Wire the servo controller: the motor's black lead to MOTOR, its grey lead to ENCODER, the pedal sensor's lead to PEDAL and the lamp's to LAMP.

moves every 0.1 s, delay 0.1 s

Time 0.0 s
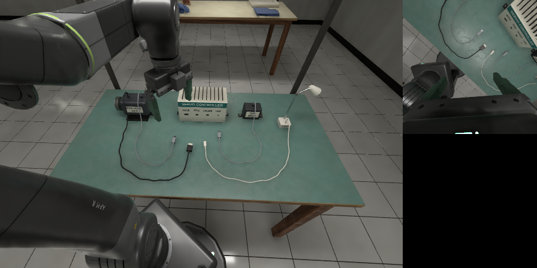C550 R482587347500600500566500575110e459507260

hold
R499502500
R499508500e500509500
R500516499e500518499
R500522499e500522500
R499526500e500521501
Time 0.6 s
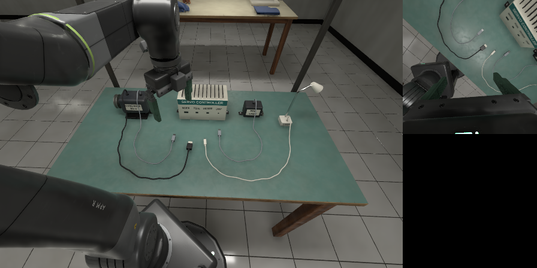C550 R482588347500600500566500575110e459507260

R499525500e500521501
R499521500e500521500
R500520500e500521500
R500520499e500521500
R499518499e500520499
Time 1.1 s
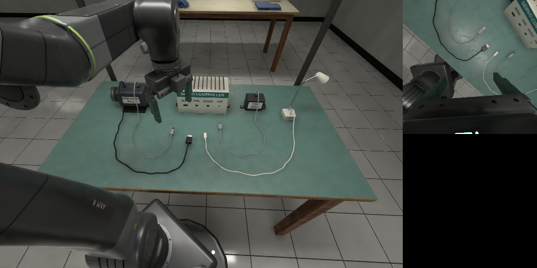C550 R482589347500600500566500575110e459507260

R499511500e500518498
hold
hold
hold
hold
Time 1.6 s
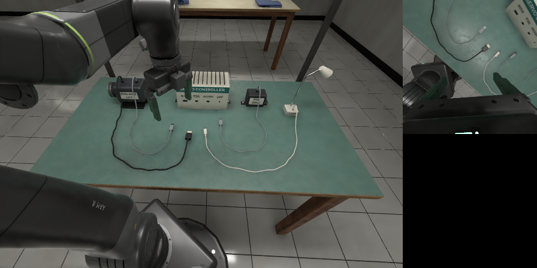C550 R482587347500600500566500575110e459507260

hold
R500502501501503500500
R500504503503507501500
R501506506504511502500
R503508508506514502500
R504511511506516502500
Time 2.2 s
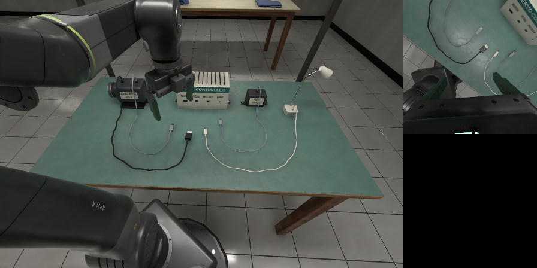C550 R483589349498600505575498566110e458507260

R504514513506517502500
R505517516507517502500
R506519518507516502500
R507519519507516502500
R507520519507516502500
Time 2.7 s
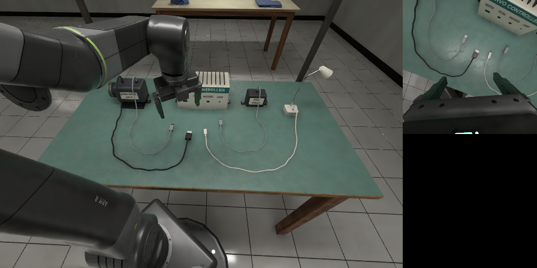C550 R486598358498598518592495538110e459507267

R507520518507516502500
R507520518507517503500
R507518517507517503500
R506515515506516502500
R505513513506514501500
